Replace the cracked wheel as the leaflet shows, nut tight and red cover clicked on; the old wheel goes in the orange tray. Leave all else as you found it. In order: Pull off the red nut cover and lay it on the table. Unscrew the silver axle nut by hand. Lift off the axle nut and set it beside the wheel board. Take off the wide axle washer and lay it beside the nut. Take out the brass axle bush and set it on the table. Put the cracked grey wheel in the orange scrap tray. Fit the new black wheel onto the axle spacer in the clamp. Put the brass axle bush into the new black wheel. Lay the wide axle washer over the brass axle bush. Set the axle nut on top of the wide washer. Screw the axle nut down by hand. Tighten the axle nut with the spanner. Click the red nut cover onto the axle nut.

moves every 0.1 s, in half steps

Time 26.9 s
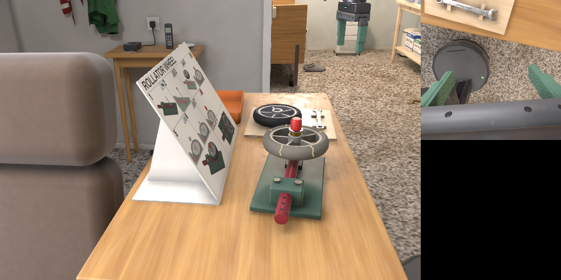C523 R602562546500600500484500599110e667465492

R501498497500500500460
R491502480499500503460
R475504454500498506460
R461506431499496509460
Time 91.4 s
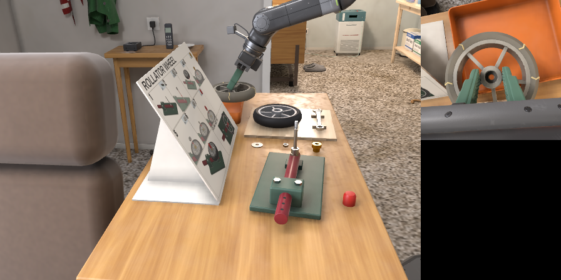C523 R510591553451586512524500597033e614499504

R419518568501514502500
R426514564501514502500
R441512551501512502500
R462506531501508502500
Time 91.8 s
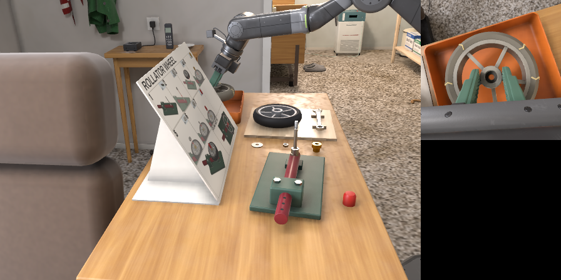C523 R495596566452586516533501594033e602519511

R485500511
hold
hold
hold
hold
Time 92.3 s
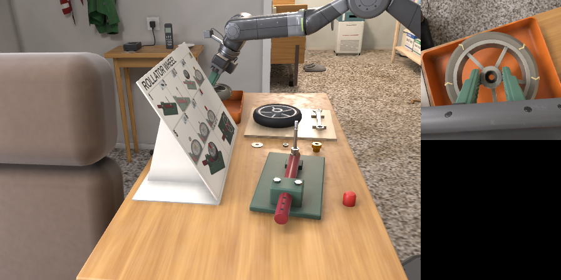C523 R494596567452586517534501594033e600523512

hold
R501494496
hold
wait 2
R503514497
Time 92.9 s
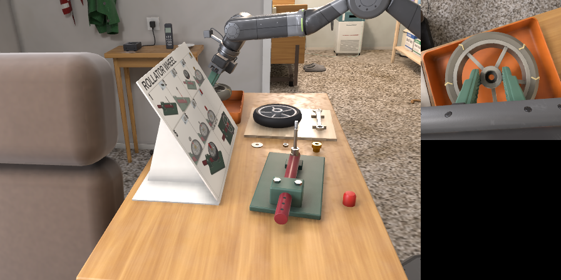C523 R493595567452586517534501594033e600523512

R503532497
R504540499
R504536499
R504528499
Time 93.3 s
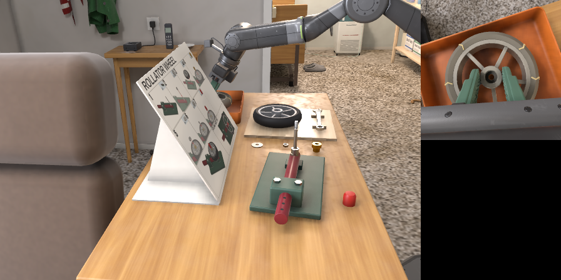C523 R494604567452586517534501594033e599526512

R503520497
R501510497
hold
hold
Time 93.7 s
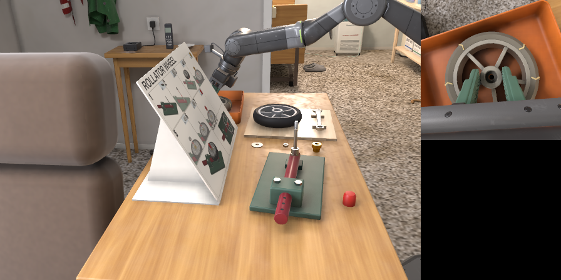C523 R494607567452586517534500594033e598527512

R504498499500500500521
hold
hold
hold
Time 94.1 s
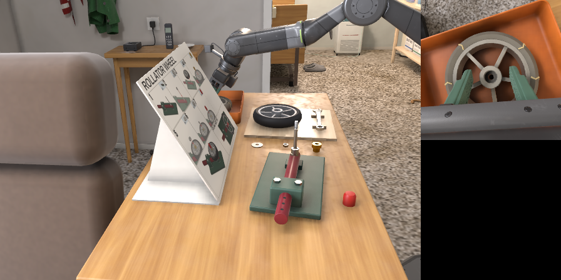C523 R494607567452586517534501594054e598527512

R503492497
R507464496
R520436489
R550442471501498502500
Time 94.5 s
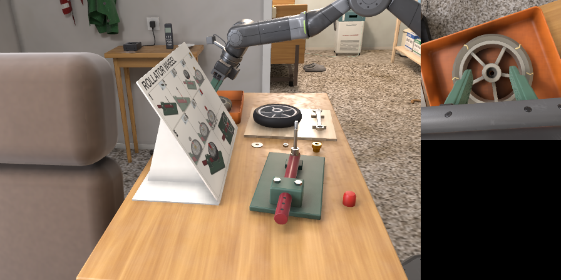C523 R497599565452586517534501594054e601521511

R580466453500496500500
R594480447500496500500
R598486445
R598488445500496500500
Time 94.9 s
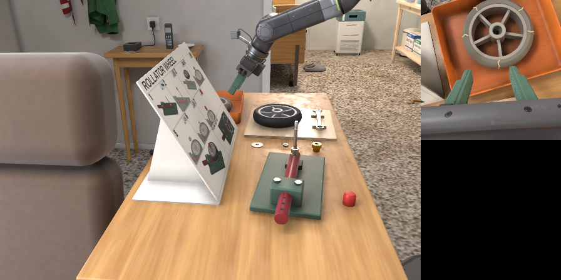C523 R514595555451586516531501595054e614500505

R596488446
R596488446501496497500
R595490444
R596492446500496500500
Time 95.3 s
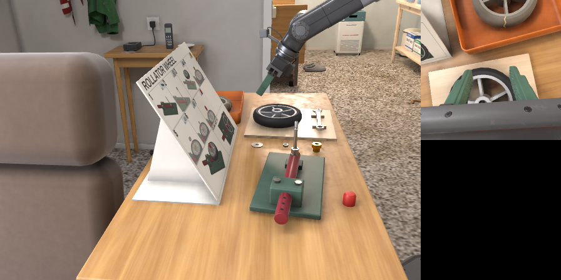C523 R538593542450586515528500596054e628485498

R593498449
R566520462
R535540478499498498500
R514532491
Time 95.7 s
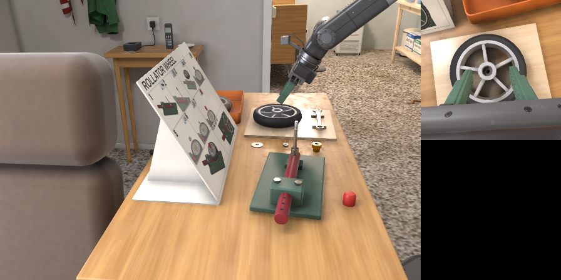C523 R550598535450586514527500596054e634480495

hold
hold
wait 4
R503500501
hold
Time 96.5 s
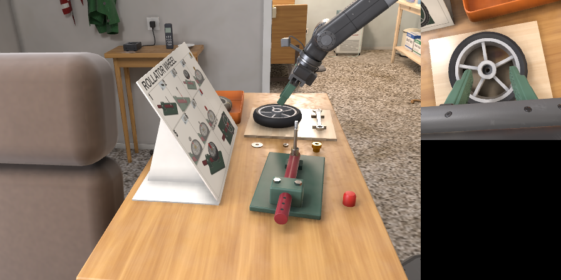C523 R550599535451586514527500596054e634480495

hold
hold
R487514494
R476530491501498502500
R481532493
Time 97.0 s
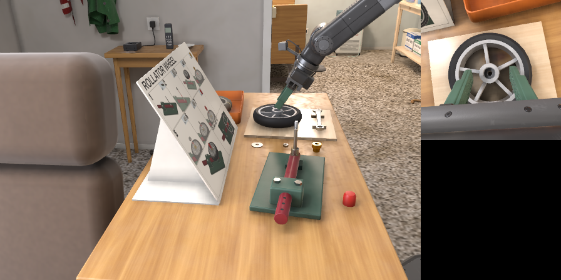C523 R547602534450586513526500597054e630483495

R497524497
R503512497
R504504499
hold
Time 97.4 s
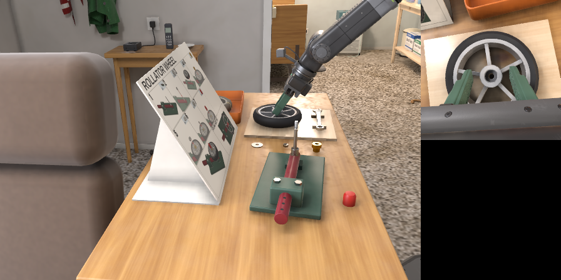C523 R547606534450585513526500597054e627485496

hold
R501498497500500500460
R501498497500500500460
R502498499500500500460
R502498499500500500460
